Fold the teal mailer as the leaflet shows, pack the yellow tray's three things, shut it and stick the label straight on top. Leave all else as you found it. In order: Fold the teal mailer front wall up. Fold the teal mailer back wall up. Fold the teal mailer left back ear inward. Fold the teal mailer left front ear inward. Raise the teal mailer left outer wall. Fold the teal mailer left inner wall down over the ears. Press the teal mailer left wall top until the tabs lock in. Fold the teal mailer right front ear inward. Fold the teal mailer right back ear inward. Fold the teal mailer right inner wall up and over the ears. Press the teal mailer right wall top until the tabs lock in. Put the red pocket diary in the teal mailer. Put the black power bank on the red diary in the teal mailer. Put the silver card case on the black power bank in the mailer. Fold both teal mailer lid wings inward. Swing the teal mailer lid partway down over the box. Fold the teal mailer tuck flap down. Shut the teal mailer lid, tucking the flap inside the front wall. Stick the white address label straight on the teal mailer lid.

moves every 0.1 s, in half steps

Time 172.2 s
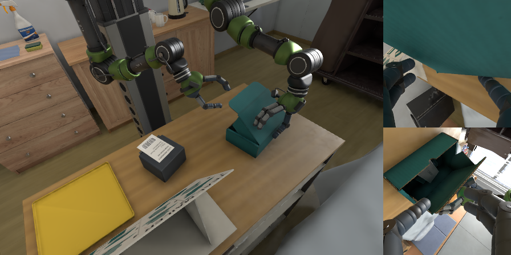C547 R519611387588548496542429556048t500467645i512532646m488532647e403601435 L557632364439569462570570515092t500555646i512446647m488446647e528564451

R524494474 L492498503
R536506481496492504500 L494498506
R539510483
R539512487
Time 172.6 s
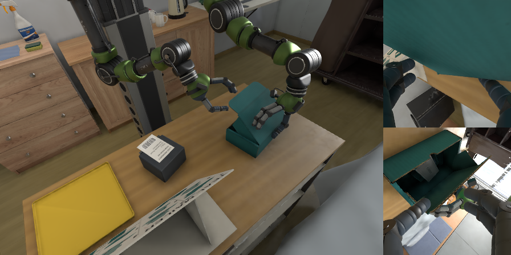C547 R525611384586550500540431560048t500467645i512532646m488532647e410601431 L556632364439569462570570515092t500555646i512446647m488446647e527565452

R537512489
R537512489 Lt500500499
R531508492
R520504496
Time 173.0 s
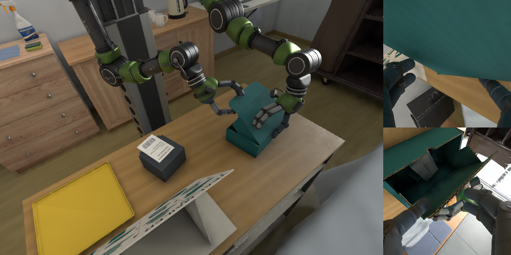C547 R531613382586550500540431560048t500467645i512532646m488532647e415601429 L556632364439569462570570514092t500555645i512446647m488446647e527565452

hold
hold
hold
R498502502486498495500 Lt500499500
R498506502473494488500
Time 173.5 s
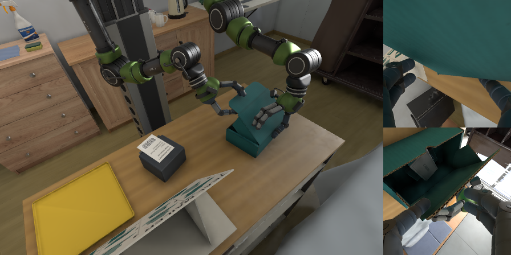C547 R531614381587550499540432561048t500467645i512532646m488532647e416600429 L556632364439569462570570514092t500555645i512446647m488446647e527565452

R498508504463492483500 Lt500499501
R496508504459492481500
R496510506460494477500
R496512504460496475500
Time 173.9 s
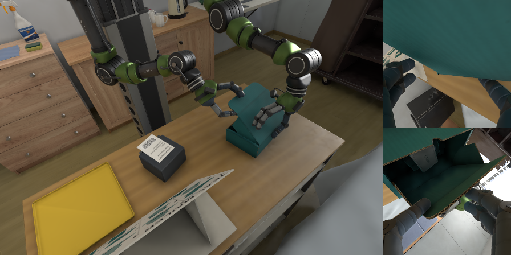C547 R531615381591540493531443577048t500467645i512533646m488532647e408601432 L556632364439569462570570514092t500555646i512446647m488446647e527565452

R496514504462500471500
R498514504464500469500
R498516504464502469500i500498501
R498516504464502469500i500497501
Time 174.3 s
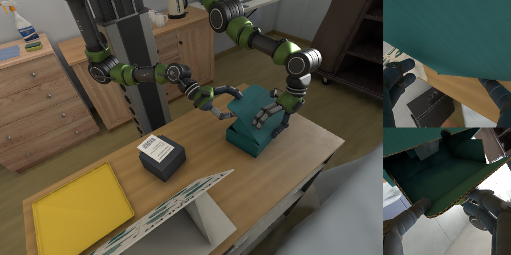C547 R531617382597522487522456587049t500467645i512534646m488532647e400601435 L556632364439569462570570514092t500555646i512446647m488446647e528565452

R500518504464502471500 Lt500499500
R500518504466502475500i500496500
R502518502468504479500i500495500
R504516502471508482500
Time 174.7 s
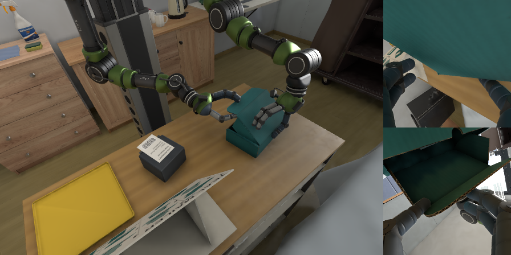C547 R531620382598505483518470594049t500467645i512534647m488532647e398600436 L556632364439569462570570514092t500556646i512446647m488446647e528565452

R506512500479512486500i500494500
R506508498485518491500
R506506496490522495500i500493499 Lt500498500
R504504496494524498500
